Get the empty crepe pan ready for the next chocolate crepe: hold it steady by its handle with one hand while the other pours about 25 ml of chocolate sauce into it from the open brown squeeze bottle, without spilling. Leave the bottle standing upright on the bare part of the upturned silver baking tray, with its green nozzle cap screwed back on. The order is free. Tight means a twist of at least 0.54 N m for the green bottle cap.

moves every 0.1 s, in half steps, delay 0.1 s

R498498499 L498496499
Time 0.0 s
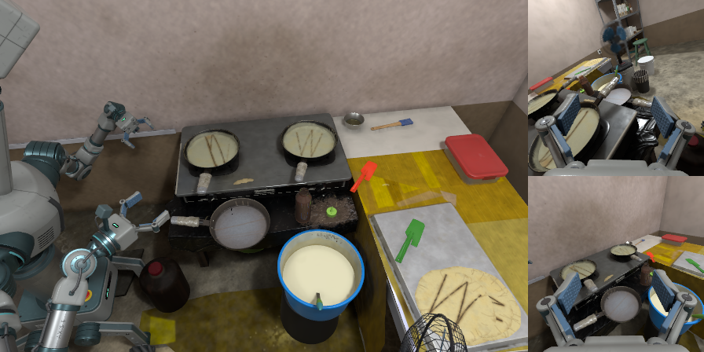C548 R420670380559506580580503441096e368698266 L373708494569507428431537438096e282755502

E490500
E465499
E432499
E402499
E387498
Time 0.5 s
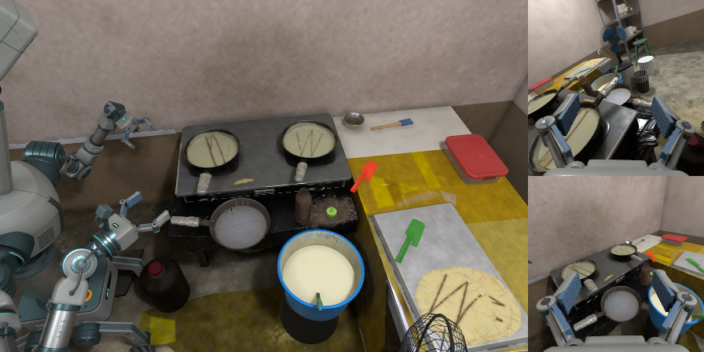C548 R420670380559506580580503441096e368698266 L373708494569507428431537438096e282755503

E390498
E413499
E447499
hold
hold
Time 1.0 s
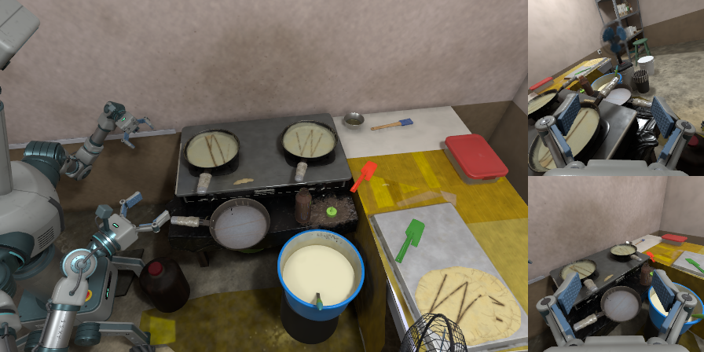C548 R420670380559506580580503441096e368698266 L373708494569507428431537438096e282755503

hold
hold
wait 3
B500498502
B500496505
B500493508
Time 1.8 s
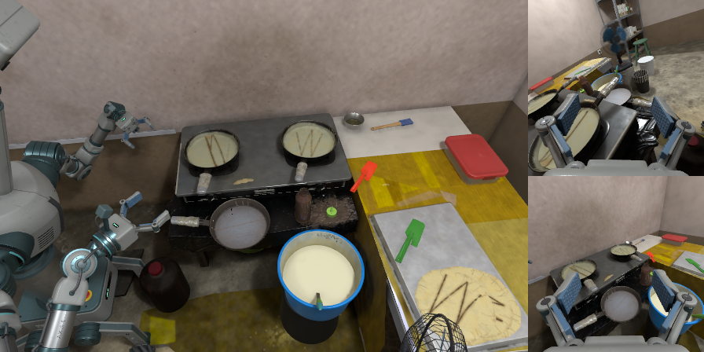C548 R420670381559506581581503441096e369698266 L372708494570507429432537437096e281755502

R498496496 B500491510
B501491510
B501493509
B500495507
hold
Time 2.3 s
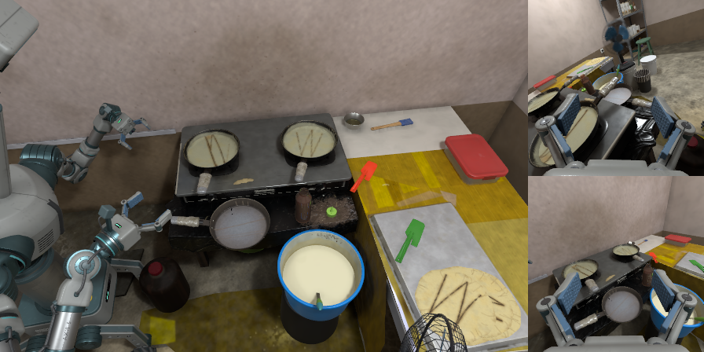C548 R422670380556506583583503444096e374698265 L370708492572508431434537435096e278755498

hold
hold
B500499501
hold
B500498502
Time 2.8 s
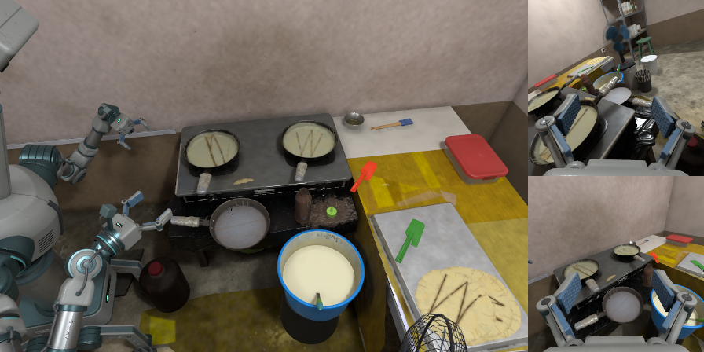C548 R421670381555506583583503444096e374698265 L369708493572507431434537435096e278755497

B500498503
B500497503
B500497503
B500497503
B501497504
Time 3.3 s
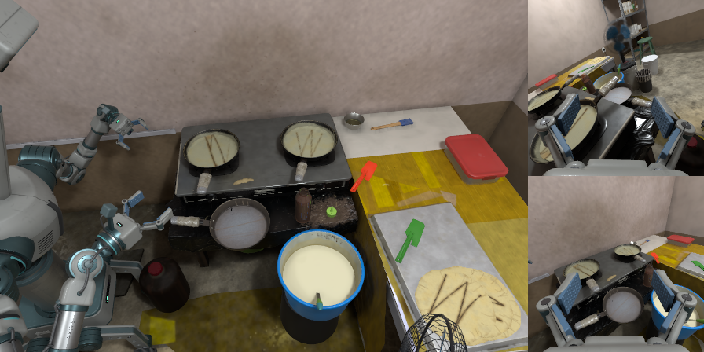C548 R422670381555506584584503445096e376698264 L368708492573507432435537434096e277755496

B501497504
B500497504
B500496505
B500495505
B500495505
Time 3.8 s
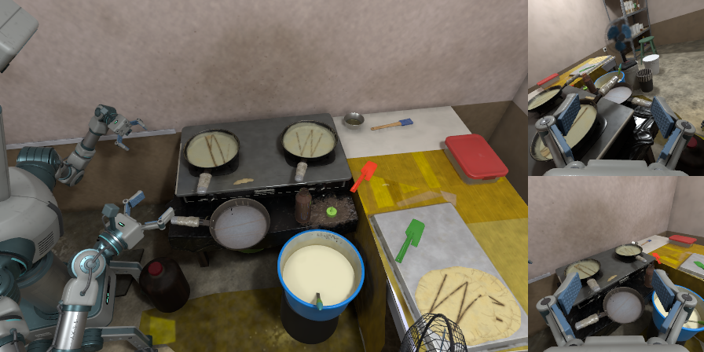C548 R422669382553506584584503447096e378698264 L367708492574507433436537433096e275755494

B500500500
hold
hold
hold
hold
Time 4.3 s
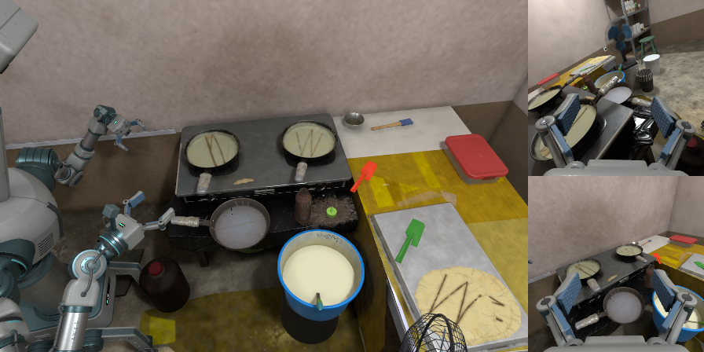C548 R422670382553506585585503447096e378698264 L367708492574507434436537433096e275755494

hold
hold
hold
hold
hold
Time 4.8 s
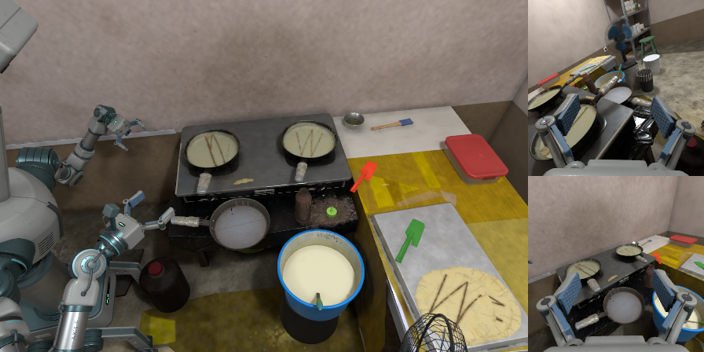C548 R422670382553506585585503447096e378698264 L367708492574507434436537433096e275755494

hold
hold
hold
hold
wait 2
B500501498
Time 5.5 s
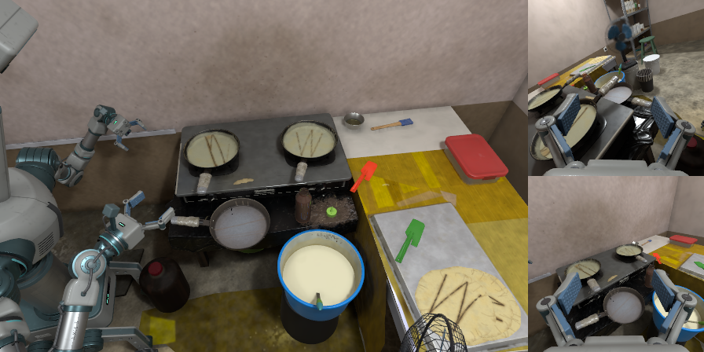C548 R422670382553506585585503447096e378698264 L367708491574507434436537433096e275755494

B500504496
B500505494
B500505494
B500500501
R496488500e500494502 L498488500e491486507
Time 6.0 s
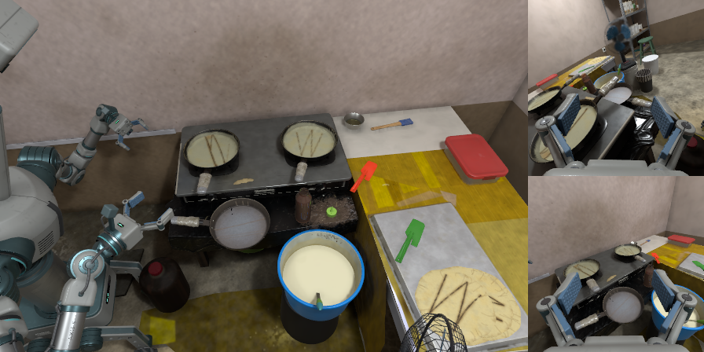C548 R422670382554506584584503446096e377698264 L368708492574507433435537433096e276755495

R494470495500500498500e496478502 L496470496500500498500e481464512
R493452493e492462501 L495454493e476446516
R492444497500500498500e492454503 L494446499500500498500e480438518
R496444500e494452503 L498444500e486438519
R500454500e492456503 L500452498e491446513
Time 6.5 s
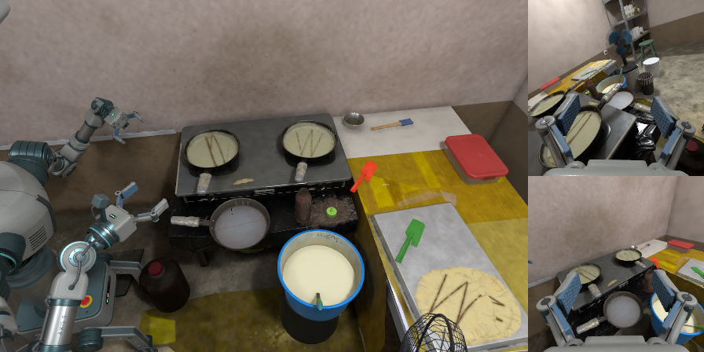C548 R421657381554505584584502446096e375687264 L367696492574506433436538434096e271742499

R500460498e492458503 L500458500e491450507
R500460498e490458501 L498460500e491450507
R500460500e492456503 L498460500e491450507
R502466500500500502500e492460503 L500464500500498502500e491452507
R502480498e490466501 L500478498e490456503
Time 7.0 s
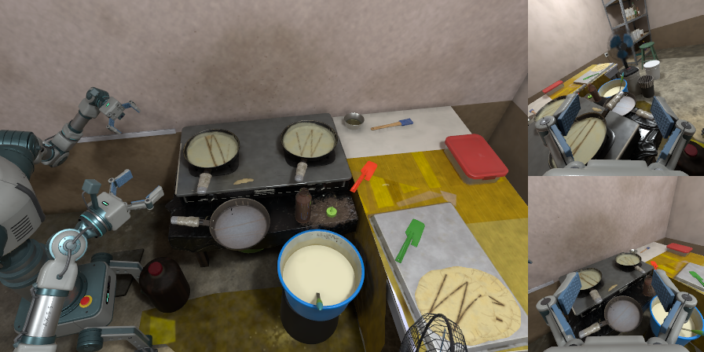C548 R422647381554506584584502446096e372675265 L367686492574506433436538433096e268728500

R502496498500500502500 L500494498502500502500e492474503
hold
hold
hold
hold
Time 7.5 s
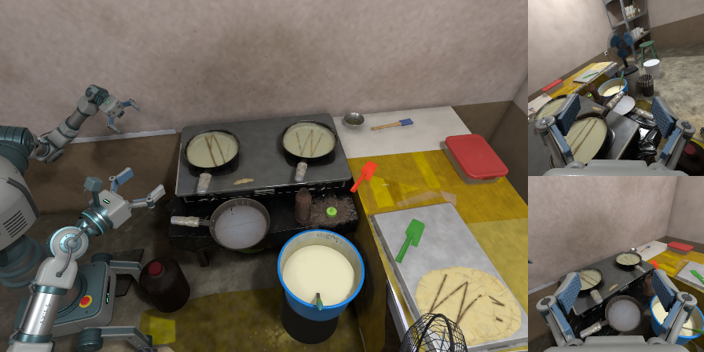C548 R422647382554506584584503446096e371673265 L368686492574508433435538433096e266725501

B499499499
B492493496
B480483491
B471476487
B469474486
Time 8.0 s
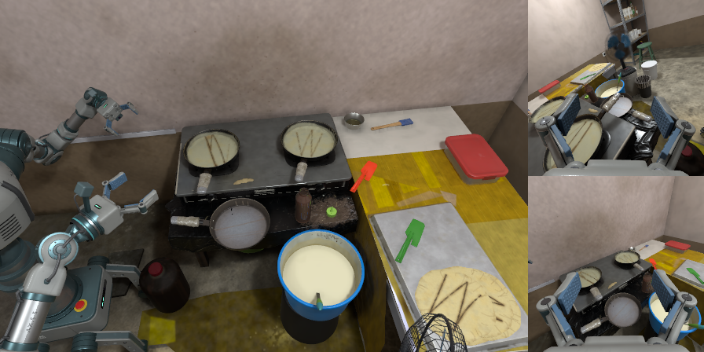C548 R416647372556506583583503444096e361673254 L364686483572507431434537435096e263725494

B475478489
B486489494
B497496501
B503493511
B506483523
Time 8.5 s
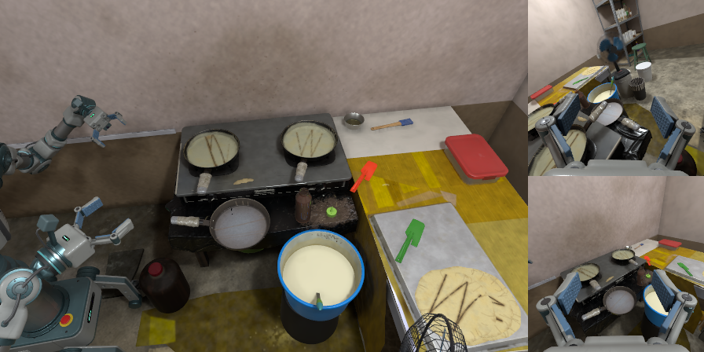C548 R411647362556506583583503444096e357673246 L360686474572508431434537435096e259725485

B508472533
B510463542
B512456551
B514450559
L501496496500500500500 B517446565
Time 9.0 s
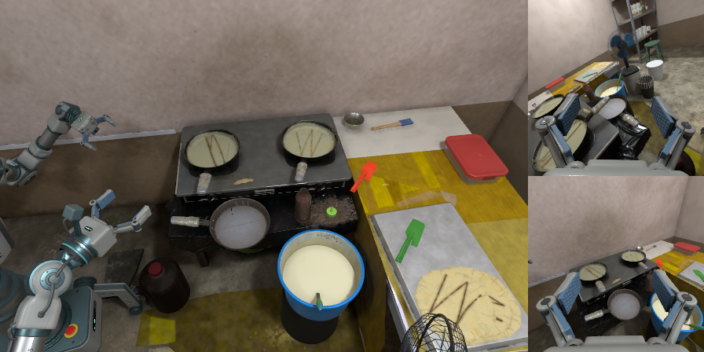C548 R420647366541506591591503458096e385673242 L350685467582508444446538425096e249725462

B519443570
B520440575
B520438577
B521436578
B521436578
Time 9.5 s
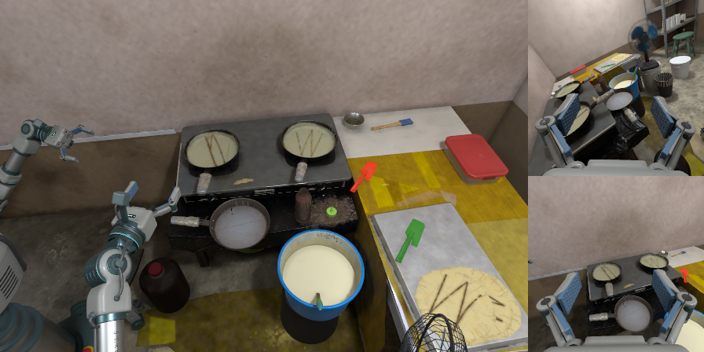C548 R432647377514506599599503486096e435673249 L337685455595507470469538413096e241725421

B520438576
B519441572
B517445567
B515450561
B514455554
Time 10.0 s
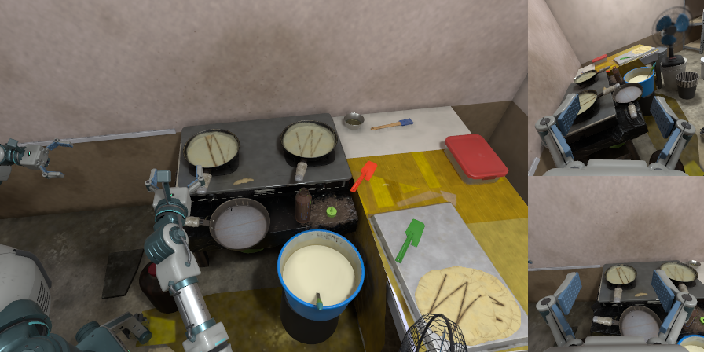C548 R442647390487506599599503513096e477673268 L329685440600508496494538408096e245725381

B511462546
B508470537
B506478526
B504487516
B502494507
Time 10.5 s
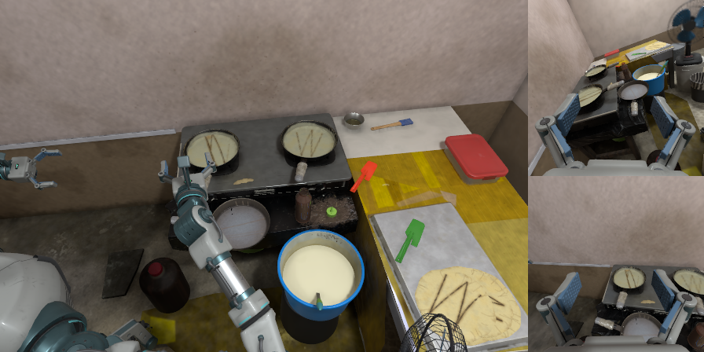C548 R445647397475506597597503525096e495673282 L326685432599508509505538408096e251725364

B505491506
B512479512
B518465519
B523456524
B526453527
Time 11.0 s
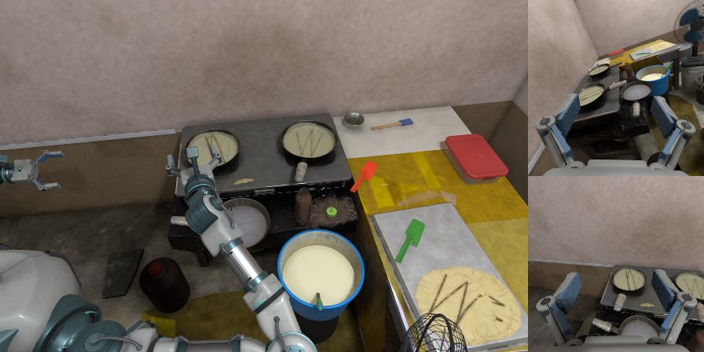C548 R452647403469507595595503530096e511673287 L333686431599507514511537408096e263725358

B525455526
B521463522
B515476516
B507490508
hold
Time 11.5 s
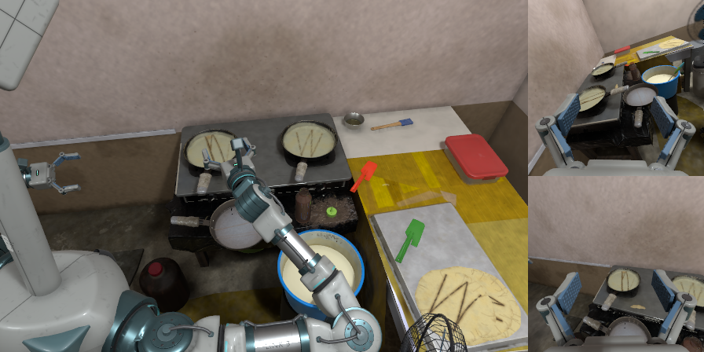C548 R468647408462506592593504537096e531673300 L346685428597508521517538409096e279725350

hold
hold
hold
hold
L504494495
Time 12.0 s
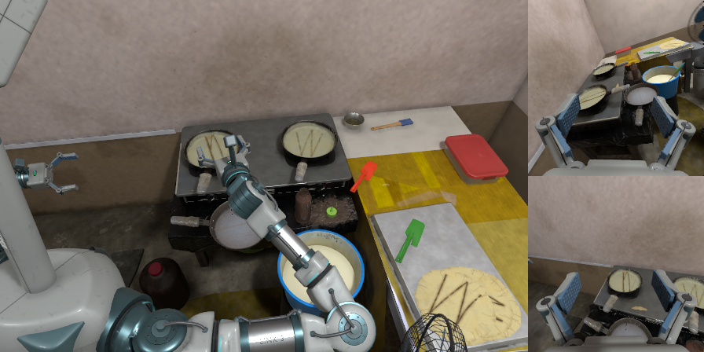C548 R465647409463506593593503537096e531673299 L344685428597507521517537409096e278725351

hold
hold
hold
R504508500500502500500 L503504498
R512522500500504500500 L509512499499500503500
